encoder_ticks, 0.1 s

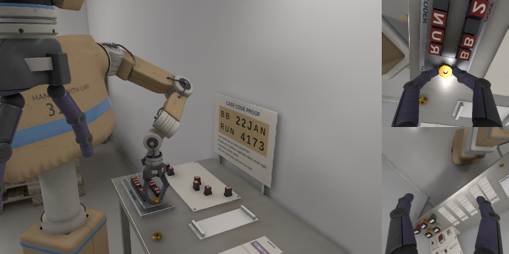R joints 160 36 -146 104 -76 48 47, 338 -373 481, 0 0 -100, 0 100 0, 126, tips 0 -74 146, 0 74 147. L joints 60 41 -112 120 -62 -40 40, 194 257 47, 0 0 -100, 56 83 0, 24, tips 0 21 146, 0 -20 147. Torso joints 705. Base. Camera 580 -618 630, -26 92 -30, 96 28 0
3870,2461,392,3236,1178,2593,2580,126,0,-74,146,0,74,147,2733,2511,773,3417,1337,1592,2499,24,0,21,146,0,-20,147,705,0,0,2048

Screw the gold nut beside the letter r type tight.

3870,2461,392,3236,1178,2593,2580,126,0,-74,146,0,74,147,2751,2503,749,3417,1350,1599,2192,9,0,12,143,0,-7,142,705,0,0,2048
